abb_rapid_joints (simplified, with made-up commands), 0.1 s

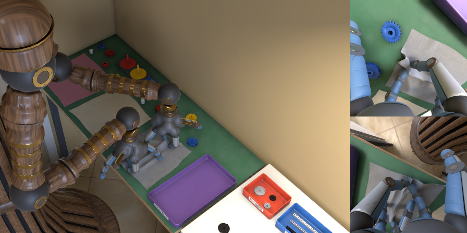R joints -23 -18 -4 109 -1 -91 -61, 360 -90 796, 0 0 -100, 3 100 0, 0, tips 0 -9 176, 116 0 177, 0 10 176, -116 0 177. L joints -9 11 -28 80 5 -90 131, 536 -36 797, 0 0 -100, 9 -100 0, 12, tips 0 18 177, 145 0 159, 0 -14 177, -145 0 159. Torso joints 575. Base. Camera 47 -1104 2297, 29 59 -75, 91 -41 3
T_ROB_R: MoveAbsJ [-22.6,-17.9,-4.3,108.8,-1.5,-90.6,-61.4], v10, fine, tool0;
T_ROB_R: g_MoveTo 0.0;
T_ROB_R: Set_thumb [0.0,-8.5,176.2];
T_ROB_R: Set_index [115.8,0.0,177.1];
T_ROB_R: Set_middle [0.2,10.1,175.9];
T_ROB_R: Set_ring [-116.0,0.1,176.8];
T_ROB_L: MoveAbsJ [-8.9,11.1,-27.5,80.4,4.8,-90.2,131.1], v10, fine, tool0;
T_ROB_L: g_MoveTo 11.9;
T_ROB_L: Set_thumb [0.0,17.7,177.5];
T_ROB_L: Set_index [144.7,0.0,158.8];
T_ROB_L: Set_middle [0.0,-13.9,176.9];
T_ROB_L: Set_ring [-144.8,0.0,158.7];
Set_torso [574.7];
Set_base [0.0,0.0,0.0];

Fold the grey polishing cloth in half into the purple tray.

T_ROB_R: Set_thumb [0.0,7.0,165.0];
T_ROB_R: Set_index [115.2,0.0,177.5];
T_ROB_R: Set_middle [0.2,-14.4,158.2];
T_ROB_R: Set_ring [-115.8,0.0,176.8];
T_ROB_L: MoveAbsJ [-8.8,11.0,-27.5,80.4,4.8,-90.0,131.1], v20, fine, tool0;
T_ROB_L: g_MoveTo 0.0;
T_ROB_L: Set_thumb [0.0,6.9,172.7];
T_ROB_L: Set_index [136.7,0.0,164.8];
T_ROB_L: Set_middle [-0.1,0.7,168.6];
T_ROB_L: Set_ring [-136.8,0.0,165.7];
Set_base [-0.1,-0.2,0.0];
